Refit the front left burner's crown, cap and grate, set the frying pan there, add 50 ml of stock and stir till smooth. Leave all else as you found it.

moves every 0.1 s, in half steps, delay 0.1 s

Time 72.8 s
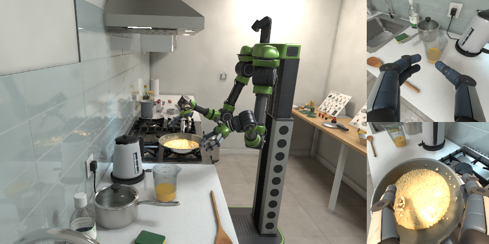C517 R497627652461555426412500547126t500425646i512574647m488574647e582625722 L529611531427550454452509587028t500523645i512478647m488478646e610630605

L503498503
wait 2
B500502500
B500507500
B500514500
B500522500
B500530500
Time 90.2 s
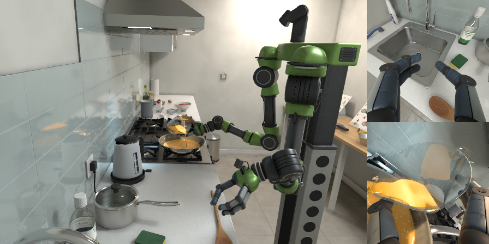C517 R501623647403485519523421557114t500430646i512561648m488559648e633630604 L532611414427550454452509587028t500523645i512478647m488478646e613630488

hold
hold
hold
hold
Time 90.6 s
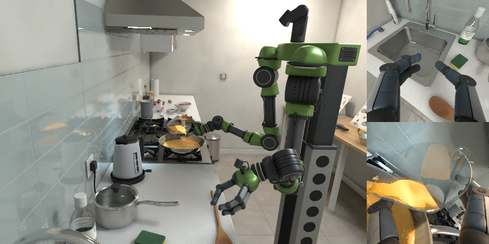C517 R501623647403485519523421557114t500430646i512561648m488559648e633630604 L532611414427550454452509587028t500523645i512478647m488478646e613630488

hold
hold
hold
hold
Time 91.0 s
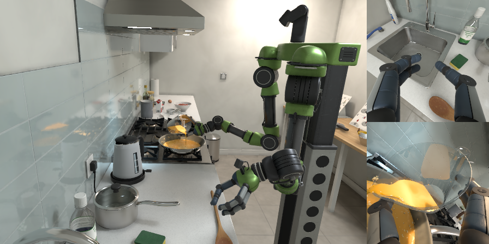C517 R501623647403485519523421557114t500430646i512561648m488559648e633630604 L532611414427550454452509587028t500523645i512478647m488478646e613630488

hold
R500498502495500497500
R499500502488500495500
R499500504484500492500
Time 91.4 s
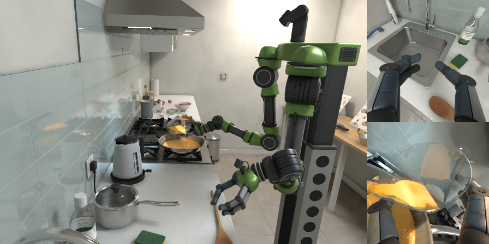C517 R501624647403487519522421558114t500430646i512561648m488559648e633630604 L532611414427550454452509587028t500523645i512478647m488478646e613630488

R499500504482500492500t500519505i500480502m500480502
R501500504484500492500
R501500504488500495500
R501498504493500496500
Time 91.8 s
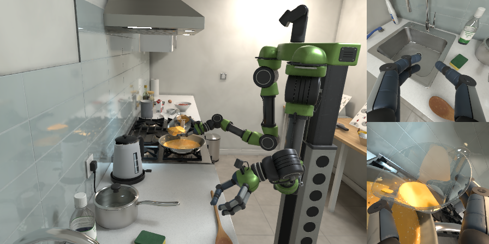C517 R500624648402494520518426565114t500430646i512561648m488559648e632630605 L532611414427550454452509587028t500523645i512478647m488478646e613630488

hold
hold
hold
hold
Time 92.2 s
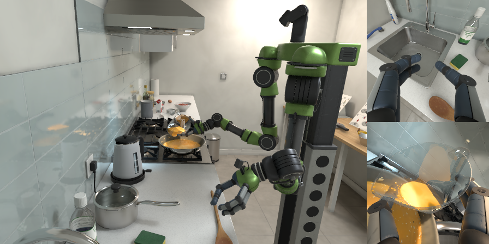C517 R500624648402496520517428567114t500430646i512561648m488559648e631630606 L532611414427550454452509587028t500523645i512478647m488478646e613630488

hold
hold
hold
hold
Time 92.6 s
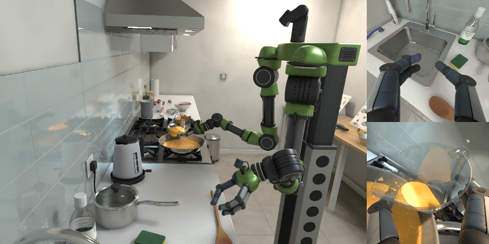C517 R500624648402496520517428567114t500430646i512561648m488559648e631630606 L532611414427550454452509587028t500523645i512478647m488478646e613630488

hold
hold
hold
hold
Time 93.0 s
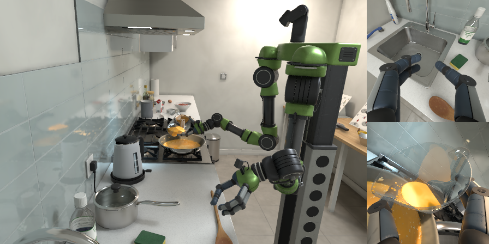C517 R500624648402496520517428567114t500430646i512561648m488559648e631630606 L532611414427550454452509587028t500523645i512478647m488478646e613630488

hold
hold
hold
hold
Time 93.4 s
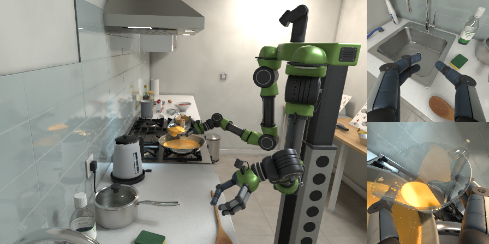C517 R500624648402496520517428567114t500430646i512561648m488559648e631630606 L532611414427550454452509587028t500523645i512478647m488478646e613630488

hold
hold
hold
hold
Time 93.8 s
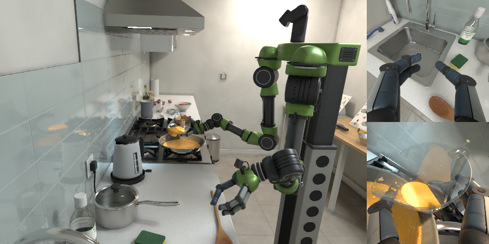C517 R500624648402496520517428567114t500430646i512561648m488559648e631630606 L532611414427550454452509587028t500523645i512478647m488478646e613630488

hold
hold
hold
hold
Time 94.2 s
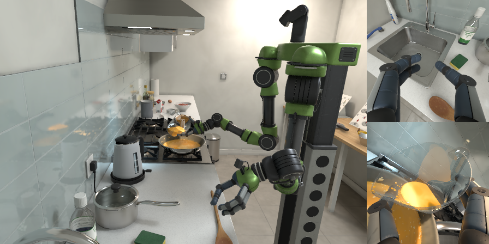C517 R500624648402496520517428567114t500430646i512561648m488559648e631630606 L532611414427550454452509587028t500523645i512478647m488478646e613630488

hold
hold
hold
hold
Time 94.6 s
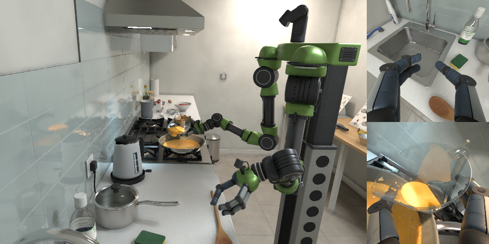C517 R500624648402496520517428567114t500430646i512561648m488559648e631630606 L532611414427550454452509587028t500523645i512478647m488478646e613630488

hold
hold
hold
hold
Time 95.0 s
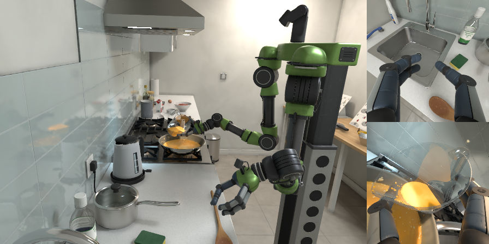C517 R500624648402496520517428567114t500430646i512561648m488559648e631630606 L532611414427550454452509587028t500523645i512478647m488478646e613630488

hold
hold
hold
hold
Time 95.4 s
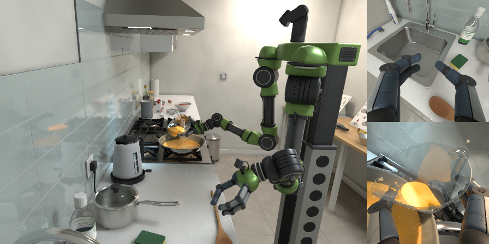C517 R500624648402496520517428567114t500430646i512561648m488559648e631630606 L532611414427550454452509587028t500523645i512478647m488478646e613630488

Rt500520505
hold
hold
hold
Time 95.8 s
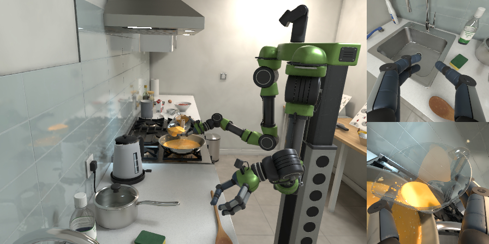C517 R500624648402496520517428567114t500430646i512562648m488559648e631630606 L532611414427550454452509587028t500523645i512478647m488478646e613630488

hold
hold
hold
hold
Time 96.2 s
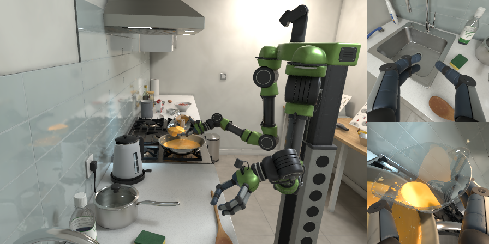C517 R500624648402496520517428567114t500430646i512562648m488559648e631630606 L532611414427550454452509587028t500523645i512478647m488478646e613630488

hold
hold
hold
hold
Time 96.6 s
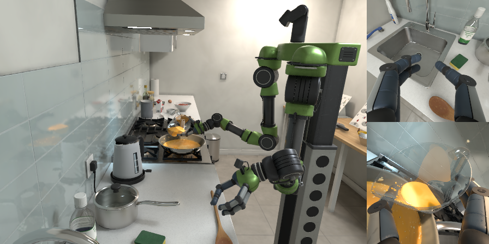C517 R500624648402496520517428567114t500430646i512562648m488559648e631630606 L532611414427550454452509587028t500523645i512478647m488478646e613630488

hold
hold
hold
hold
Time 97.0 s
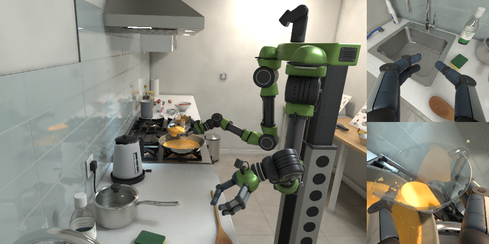C517 R500624648402496520517428567114t500430646i512562648m488559648e631630606 L532611414427550454452509587028t500523645i512478647m488478646e613630488

hold
hold
hold
hold
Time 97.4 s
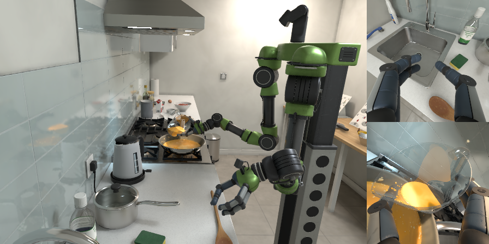C517 R500624648402496520517428567114t500430646i512562648m488559648e631630606 L532611414427550454452509587028t500523645i512478647m488478646e613630488

hold
hold
hold
hold
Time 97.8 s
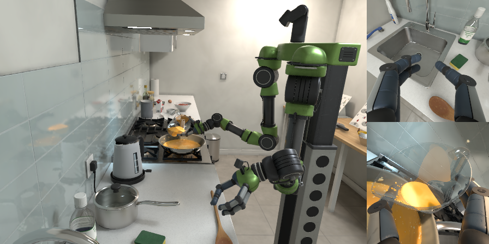C517 R500624648402496520517428567114t500430646i512562648m488559648e631630606 L532611414427550454452509587028t500523645i512478647m488478646e613630488

hold
hold
hold
hold
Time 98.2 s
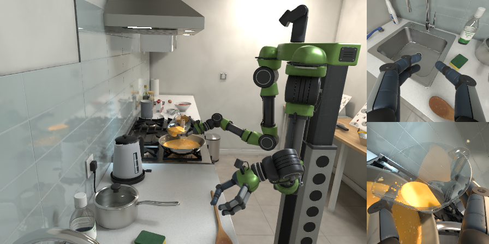C517 R500624648402496520517428567114t500430646i512562648m488559648e631630606 L532611414427550454452509587028t500523645i512478647m488478646e613630488

hold
hold
hold
hold
